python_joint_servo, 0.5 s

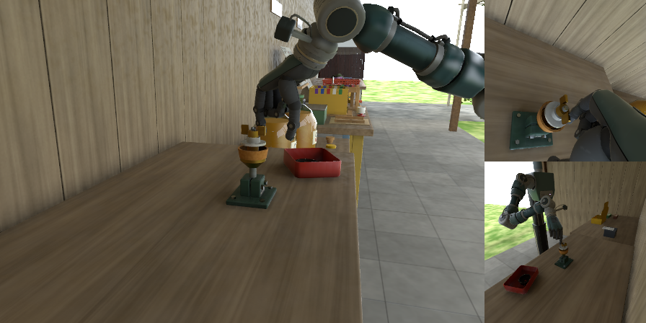R joints 26 38 -29 113 17 -91 50, 544 -216 142, 0 -3 -100, 95 -31 1, 32, tips 15 16 124, 13 82 125, 7 44 74, -10 40 66, -22 39 59. Torso joints 826. Camera 274 411 269, 46 -85 -26, -88 -48 1
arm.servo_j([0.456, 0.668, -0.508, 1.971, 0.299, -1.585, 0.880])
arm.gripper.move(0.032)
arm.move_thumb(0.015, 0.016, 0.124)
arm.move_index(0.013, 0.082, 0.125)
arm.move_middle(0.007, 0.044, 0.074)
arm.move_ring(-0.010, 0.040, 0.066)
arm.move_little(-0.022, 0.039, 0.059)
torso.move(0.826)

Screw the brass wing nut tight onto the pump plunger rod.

arm.servo_j([0.457, 0.665, -0.510, 1.972, 0.298, -1.589, 0.883])
arm.gripper.move(0.013)
arm.move_thumb(0.015, 0.017, 0.124)
arm.move_index(0.020, 0.050, 0.118)
arm.move_ring(-0.010, 0.040, 0.065)
arm.move_little(-0.021, 0.039, 0.059)
